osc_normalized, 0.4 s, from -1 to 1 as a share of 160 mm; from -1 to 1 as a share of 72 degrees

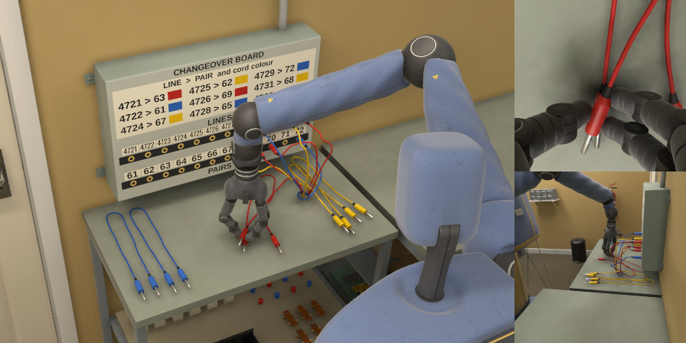R 785 -81 30, -7 3 -100, -48 -88 0, 10, tips 0 -19 176, 15 17 178, -15 11 178. Base. Camera -484 616 1312, 69 -40 -60, -48 -88 3

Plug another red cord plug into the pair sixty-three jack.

[0.003, -0.002, 0.009, 0.000, 0.000, 0.000, 1.00, 0.000, 0.032, -0.020, 0.000, -0.030, -0.013, 0.000, -0.035, -0.013, 0.000, 0.000, 0.000]
